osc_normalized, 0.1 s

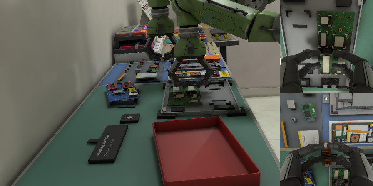R 484 -164 76, 0 -6 -100, -100 1 0, 5, tips 17 -12 130, 18 10 130, -18 16 130, -18 -16 130. L 396 34 25, 1 11 -99, 100 -1 0, 27, tips 18 21 130, 18 -22 130, -18 -22 130, -18 21 130. Base. Camera 419 1044 324, 12 -95 -29, -99 -10 -8

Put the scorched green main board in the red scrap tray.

[0.000, 0.000, 0.000, 0.000, 0.000, 0.000, 1.00, 0.000, 0.000, 0.000, 0.000, 0.000, 0.000, 0.000, 0.000, 0.000, 0.000, 0.000, 0.000, 0.000, -0.001, -0.021, 0.000, 0.000, 0.000, 0.57, 0.000, 0.008, 0.011, 0.000, -0.007, 0.010, 0.000, -0.008, 0.011, 0.000, 0.009, 0.011, 0.000, 0.000, 0.000]
